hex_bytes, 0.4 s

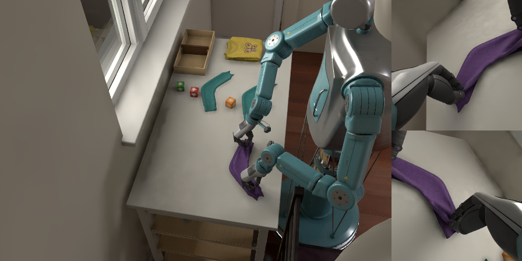R 140 1392 1077, 24 97 2, -97 24 -7, 2, tips 15 38 124, 21 55 126, 4 56 125. L 155 1392 867, 24 97 2, 97 -24 8, 2, tips 15 -37 124, 21 -54 126, 4 -55 125. Base. Camera 1423, -4 77 64, 100 6 0

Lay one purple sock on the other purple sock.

7FF76B6F979A7FE7FFB6E7FE7BD8067FB8397F37FF82C8047FD8946FE8697F67FEB717FC8377FD8007B27F88057C17FA800800800
